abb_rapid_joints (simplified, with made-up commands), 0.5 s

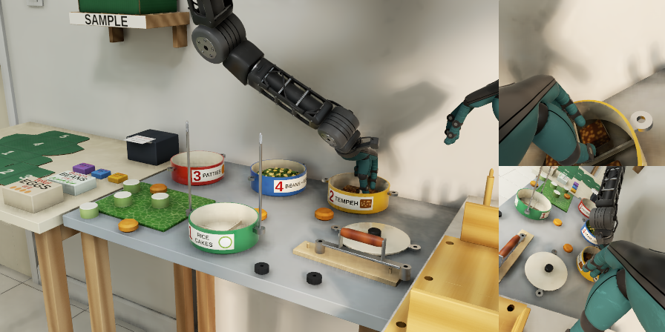R joints -4 76 -34 122 93 -48 -69, 299 -260 1001, 0 0 -100, 0 100 0, 96, tips 15 -12 123, 21 106 124, 4 106 125, -13 107 122. L joints 29 21 -90 79 -17 -61 113, 423 42 797, 13 -11 -99, -97 -22 -10, 16, tips 15 -26 125, 15 -69 126, 6 -44 71, -10 -40 65. Torso joints 566. Base. Camera -697 -626 1294, 68 66 -33, 70 -72 0
T_ROB_R: MoveAbsJ [-3.6,76.1,-33.6,121.7,93.5,-47.8,-68.6], v10, fine, tool0;
T_ROB_R: g_MoveTo 96.0;
T_ROB_R: Set_thumb [15.0,-12.0,123.1];
T_ROB_R: Set_index [21.1,105.7,124.2];
T_ROB_R: Set_middle [4.0,106.3,125.3];
T_ROB_R: Set_ring [-12.5,106.7,121.6];
T_ROB_L: MoveAbsJ [28.9,20.9,-90.3,78.6,-16.8,-61.4,113.0], v10, fine, tool0;
T_ROB_L: g_MoveTo 15.8;
T_ROB_L: Set_thumb [14.5,-25.6,124.5];
T_ROB_L: Set_index [15.0,-69.0,125.6];
T_ROB_L: Set_middle [6.3,-43.7,71.2];
T_ROB_L: Set_ring [-9.7,-40.2,64.5];
Set_torso [565.9];
Set_base [0.0,0.0,0.0];

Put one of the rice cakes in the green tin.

T_ROB_R: MoveAbsJ [-3.6,76.2,-33.5,121.8,93.5,-47.7,-68.6], v10, fine, tool0;
T_ROB_R: Set_thumb [14.9,-12.0,123.1];
T_ROB_L: MoveAbsJ [30.6,28.2,-90.1,93.8,-10.3,-71.0,105.8], v150, fine, tool0;
T_ROB_L: g_MoveTo 15.7;
T_ROB_L: Set_thumb [14.7,-25.8,124.5];
T_ROB_L: Set_index [15.0,-69.2,125.6];
T_ROB_L: Set_middle [6.2,-43.5,74.2];
T_ROB_L: Set_ring [-9.7,-40.2,65.6];
Set_base [0.1,-0.1,0.0];
